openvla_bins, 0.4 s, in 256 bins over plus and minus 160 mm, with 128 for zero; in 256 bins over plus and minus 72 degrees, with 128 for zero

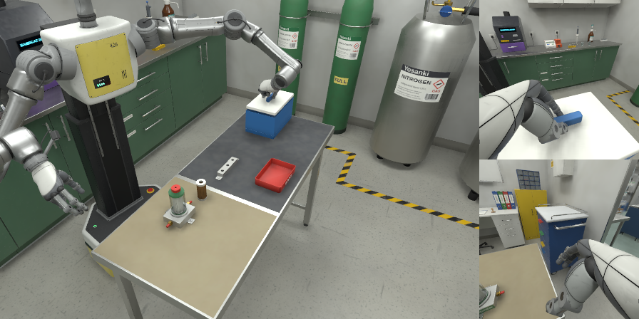R -479 120 1012, 49 57 66, 35 56 -75, 74, tips 11 6 134, 25 96 136, 7 97 135, -11 44 71. L 158 -326 1708, 23 41 88, 89 28 -36, 4, tips 16 -35 134, 17 -63 135, 7 -48 68, -11 -47 60. Base. Camera 937, 0 -80 -60

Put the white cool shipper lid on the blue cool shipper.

128 128 128 128 128 128 183 128 128 128 128 128 128 128 128 128 128 128 128 128 133 132 128 128 128 0 128 128 128 128 128 128 128 128 128 128 128 128 128 128 128
